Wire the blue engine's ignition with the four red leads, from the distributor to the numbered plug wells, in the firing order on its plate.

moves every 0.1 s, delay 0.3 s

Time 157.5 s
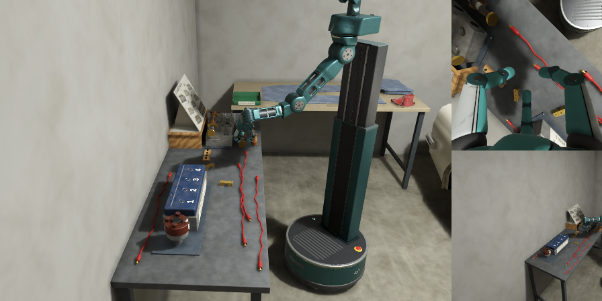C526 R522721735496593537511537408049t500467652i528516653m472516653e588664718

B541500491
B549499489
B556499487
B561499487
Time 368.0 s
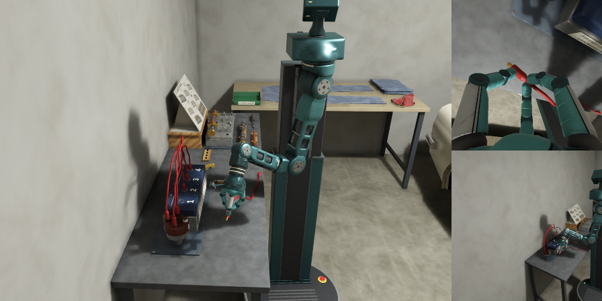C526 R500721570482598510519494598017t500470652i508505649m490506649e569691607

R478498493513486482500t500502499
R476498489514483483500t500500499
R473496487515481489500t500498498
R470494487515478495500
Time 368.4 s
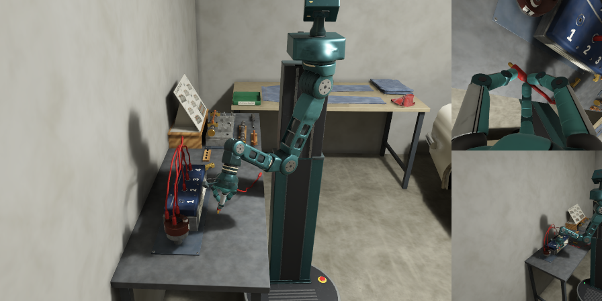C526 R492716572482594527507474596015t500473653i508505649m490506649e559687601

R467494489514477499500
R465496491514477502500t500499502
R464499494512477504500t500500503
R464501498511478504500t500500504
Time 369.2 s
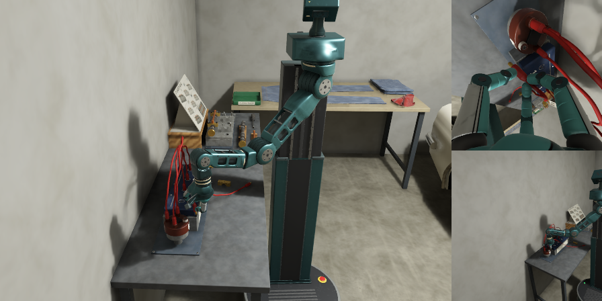C526 R464714567468581550454441566016t500471654i508505649m490506649e533666583

R492502501502495501500t500498494
Rt500498494
Rt500499496
Rt500500502
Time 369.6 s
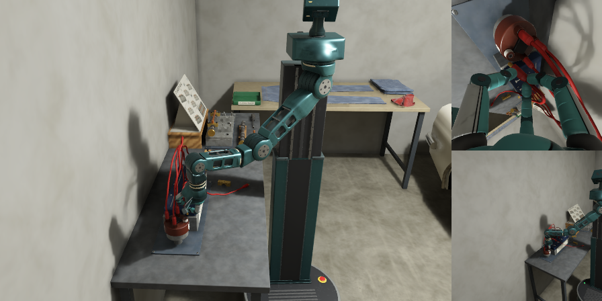C526 R457716568458576550447435554016t500471652i508505649m490506649e529660581

Rt500501504
Rt500501504
Rt500513502
Rt500515503
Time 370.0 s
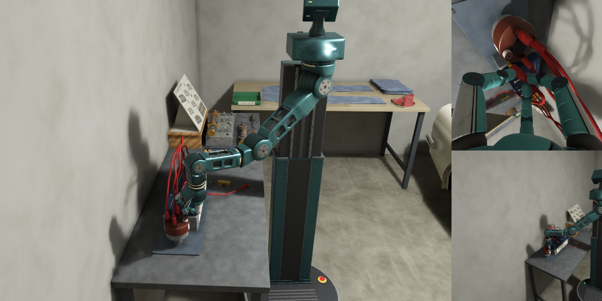C526 R456716568458576550446435553017t500470650i508505649m490506649e528660581

Rt500512504
Rt500514502
Rt500520496
Rt500521491
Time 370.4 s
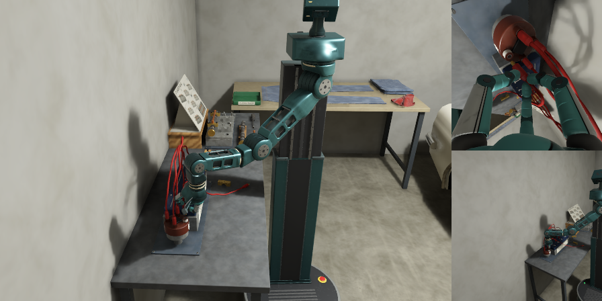C526 R456716568458576550446435554011t500480654i508505649m490506649e528660581

Rt500514490
Rt500497495
hold
Rt500491499
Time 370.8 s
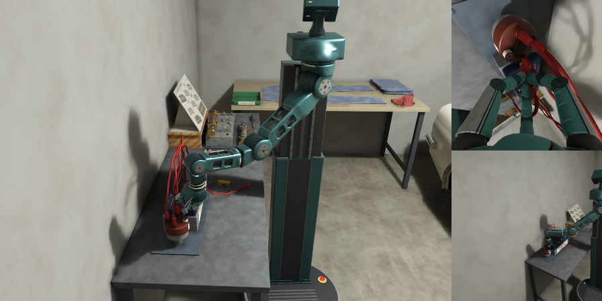C526 R456716568458576550446435554003t500490655i508505649m491505649e528660581

Rt500489501
Rt500488503
Rt500498502
Rt500505501
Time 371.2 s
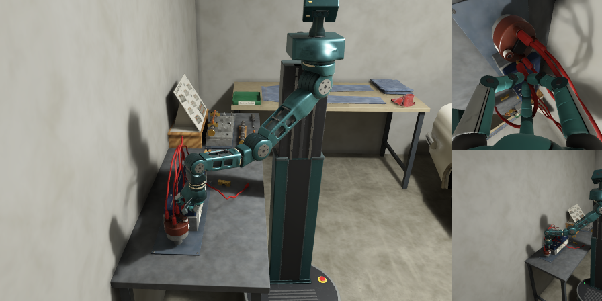C526 R456716568458576550446435554008t500484651i508505649m491505649e528660581

Rt500508499
hold
hold
Rt500503500
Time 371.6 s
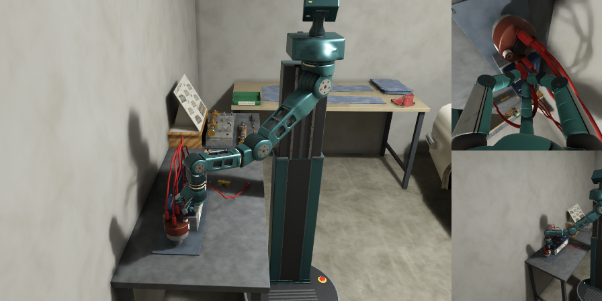C526 R456716568458576550446435554010t500480653i508505649m491505649e528660581

R501501500500498499500t500504499
R502504500501495498500t500505499
R502507500502492497500t500505498
R503507500503490496500
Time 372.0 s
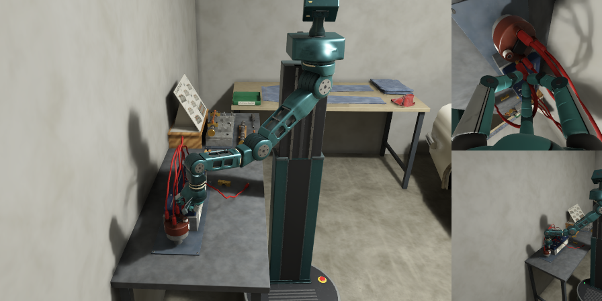C526 R456716568458576550446435553008t500483653i508505649m491505649e528660581

R502507500502491497500
R502507500
R500507500
R500508500
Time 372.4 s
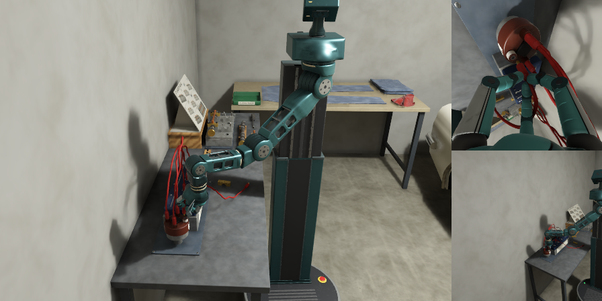C526 R457718568456576547438436545007t500485653i508505649m491505649e529661582

R500509500
R500511500
R500512500
R500514501t500498500
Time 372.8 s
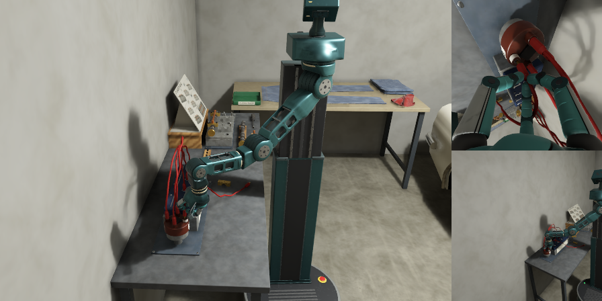C526 R457722568455576546437436544006t500485652i508505649m491505649e529661582

R500516502501500499500t500496501
R500519503t500495501
R501517502
R503516502t500499501m517490489
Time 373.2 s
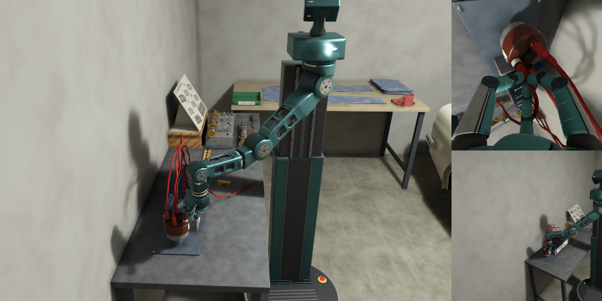C526 R457725568454576546437436543007t500484652i508505649m491505648e528659581

R503512502t500503500m518490488
R503506501
R503501501
R503497501
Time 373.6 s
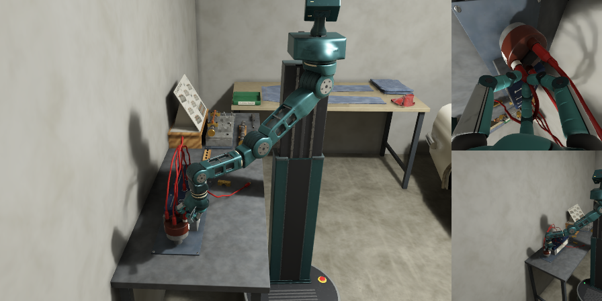C526 R457726568453575546438435543009t500481653i508505648m491505648e527658580

R503496501t500505497m518489487
Rt500507497
R502497501t500508496
hold
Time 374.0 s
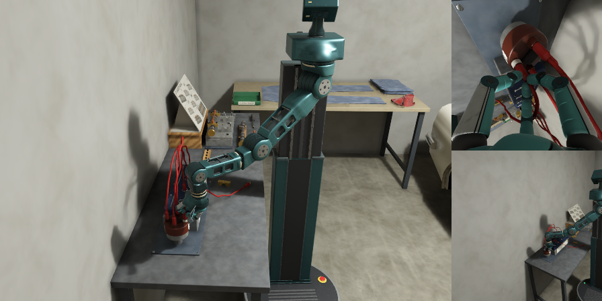C526 R457725568455576547436436543009t500482653i508505648m491505648e528660581

R501498500
hold
hold
Rt500482500i508505498m492505504
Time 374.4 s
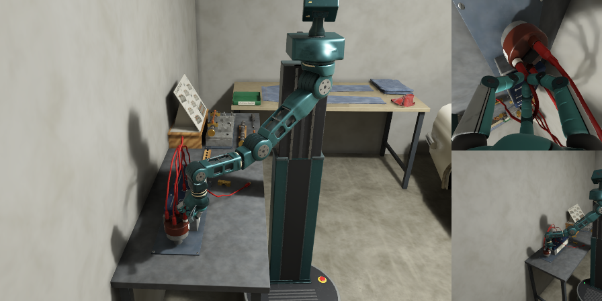C526 R457725568456576547436436543006t500486651i508505649m491505648e529660581

Rt500484497i510506498
Rt500486495i511506498
Rt500492500i508505502
Rt500498503i502501504
Rt500500505i499499505
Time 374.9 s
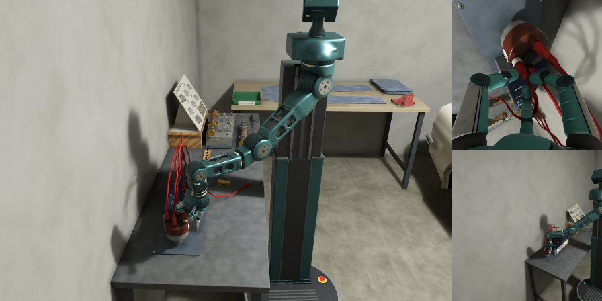C526 R457724568455576547436436543024t500473649i514508647m485508651e529660581

hold
Ri498499502
hold
hold
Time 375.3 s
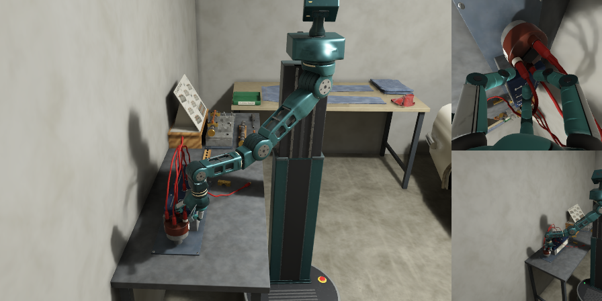C526 R457724568455576547436436543031t500470652i519511651m483510652e529660581

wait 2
R508496494500499501500
R518492487502498501500
R531491484505495503500
R540492488509492506500
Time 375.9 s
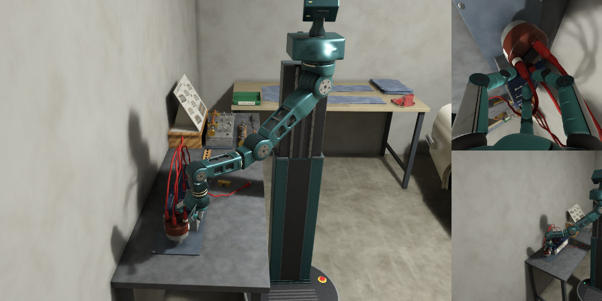C526 R457724568455576547436436543029t500470652i517510652m483510652e529660581

R545499500512487508500
R543504514513483508500
R536510530513481506500
R527514541513480504500
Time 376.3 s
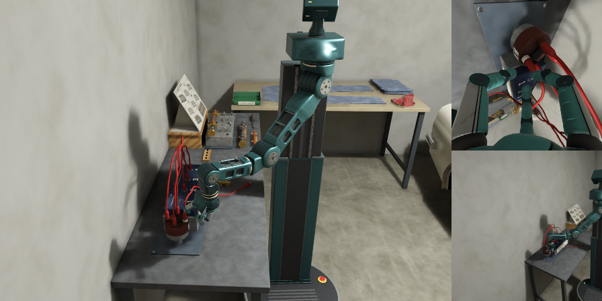C526 R468721562449571548436431535029t500470652i517510652m483510652e539669580

R520517549512480500500
R516518551512481497500
R515518553511483493500
R514518553510485490500
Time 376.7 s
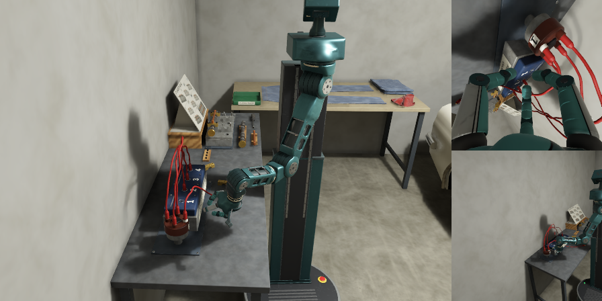C526 R483724571431558544437422505029t500470652i517510652m483510652e560685591

R513517554509487487500
R512517553509488485500
R511516553508488484500
R510516552508489483500
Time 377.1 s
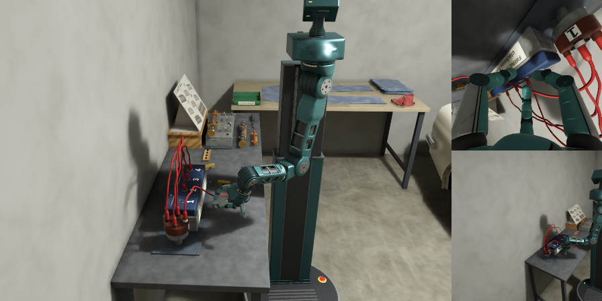C526 R490731592427559534433430477029t500470652i517510652m483510652e574692606

R510516552509490482500
R510516550509491481500
R510515549509491480500
R510513548509492480500
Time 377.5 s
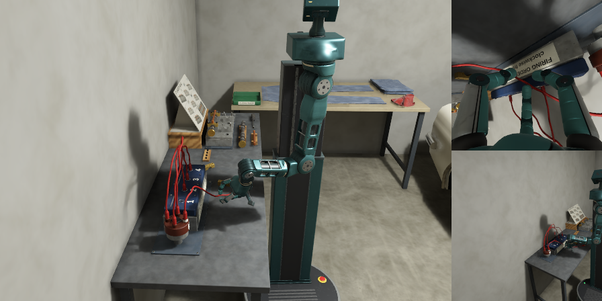C526 R495738614436571529425449459029t500470652i517510652m483510652e581693613

R511509547509492479500
R512505546508493477500
R513502543507494476500
R513501541506494475500
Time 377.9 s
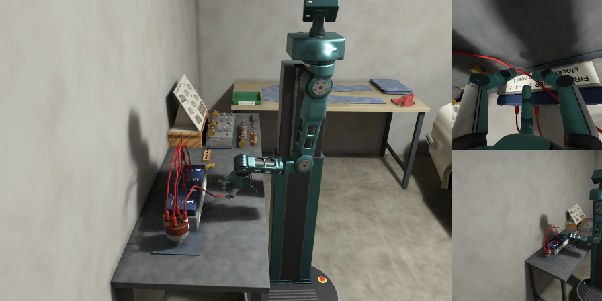C526 R501745634454583530421476444029t500470652i517510652m483510652e579693615

R514503540505495475500
R515505539504496474500
R515509537503496475500
R514511535502497477500
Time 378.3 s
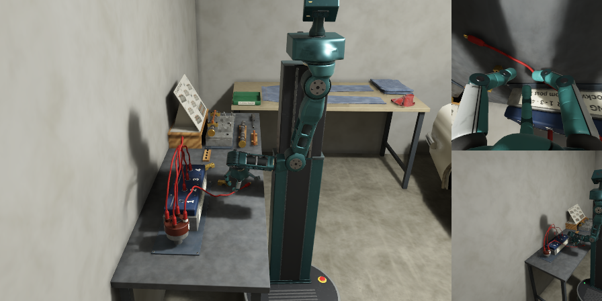C526 R508746652480592534424507436029t500470652i517510652m483510652e572692617

R513513531501498480500
R511512525501498484500
R509510518501498488500
R507508513500499492500
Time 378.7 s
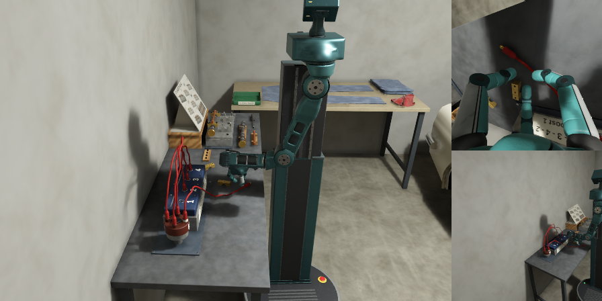C526 R517750669514592536436536432029t500470652i517510652m483510652e558688623

R504504507500500496500
hold
hold
hold
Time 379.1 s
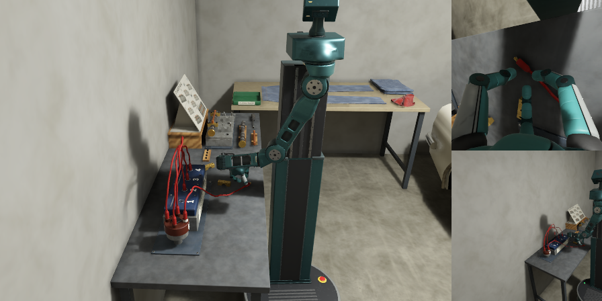C526 R520754676527589536444545430029t500470652i517510652m483510652e554686626

hold
R499510501500499500500
R498520503500497499500
R499522504
R501518504
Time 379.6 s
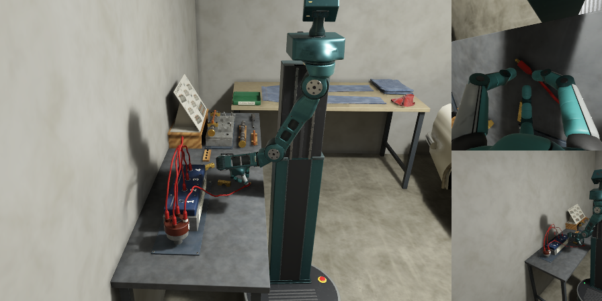C526 R521754676528589536444546431029t500470652i517510652m483510652e553686626

R502513503
R502509502500500501500
Rm500500501
Ri502501502m498501502
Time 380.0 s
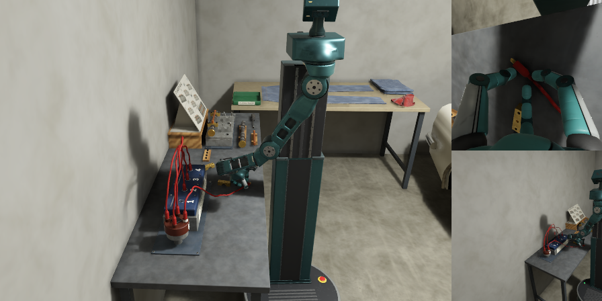C526 R521762678529589536447546429029t500470652i517510652m483510652e548683628

Ri504503504m497502504
Ri506504505m495503505
Ri492496501m509495501
Ri479488486m521488486
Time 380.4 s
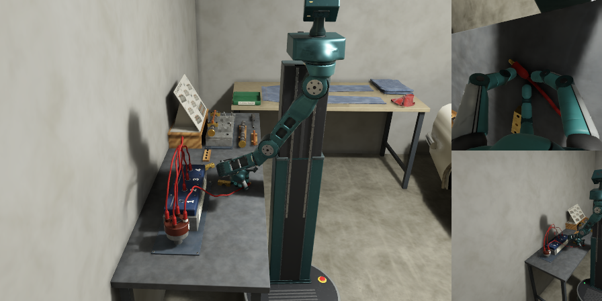C526 R521763678528589537446546429027t500470652i515509651m485509651e546682628

hold
Ri486491489m514491489
Ri487491491m513491491
Rt500501500i488490491m512490491
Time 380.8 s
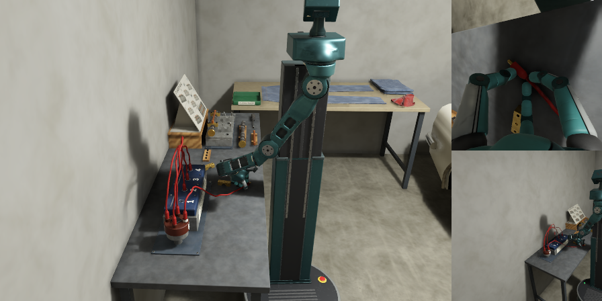C526 R521764678528589537446546429018t500470652i510506652m490506652e547682628

Rt500502500i488490491m512490491
hold
R500501500t500501500i486492490m514492490
Rm515492490
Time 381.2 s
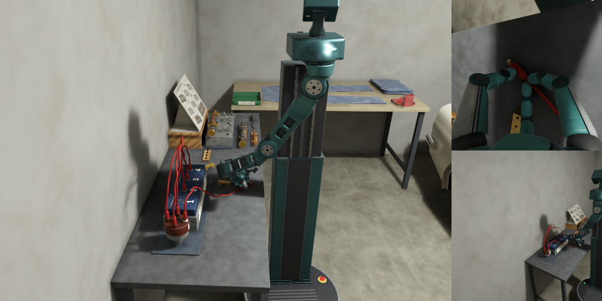C526 R521764678528589537446546429017t500470652i509505649m491505650e546682629

Rm515491489
Rt500502499i484491489m517490488
Ri483490488m518490487
R500499500t500503499
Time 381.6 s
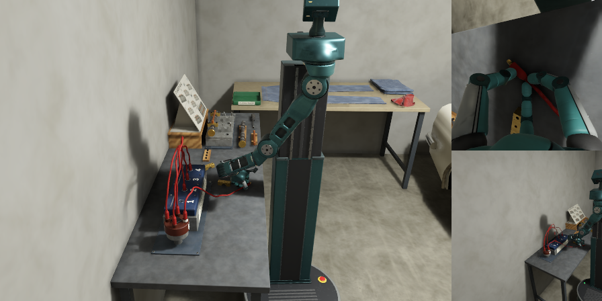C526 R521764678528589537446546429017t500471653i509505649m491505649e546682629

R499490499t500503499i482490487
R498478496499501501500m518489486
R495466490497501502500t500502500
R492460482493501504500t500500501
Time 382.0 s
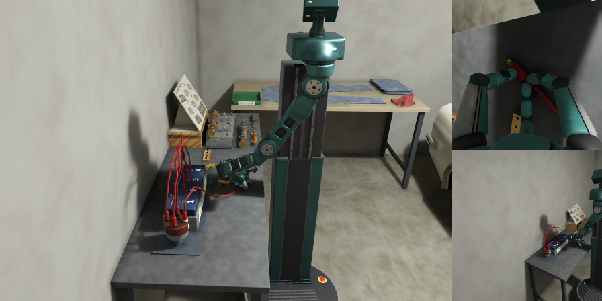C526 R521764678528589537446546429016t500472652i509505649m491505649e546682629

R486464474488501508500t500499501
R480472468484501512500t500498501
R476482467481500515500t500497501
R475489469480499516500t500496500
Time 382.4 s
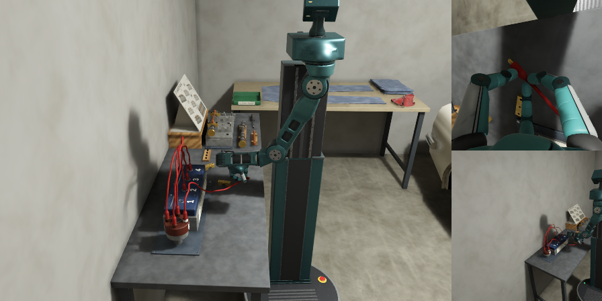C526 R518750673524592530443539427015t500473652i509505649m491505649e555687625

R475493470479499516500
R476493470478499516500t500499499
R478491469478499516500t500502499
R479488469479499516500
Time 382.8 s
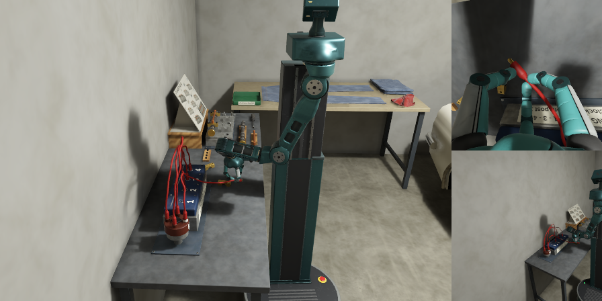C526 R507744660503600506439506421018t500469653i509505649m491505649e558688624

R480484468479500516500t500502500
R481481467480501516500t500503501
R482477466481502516500t500504501
R483475464482504516500t500504501
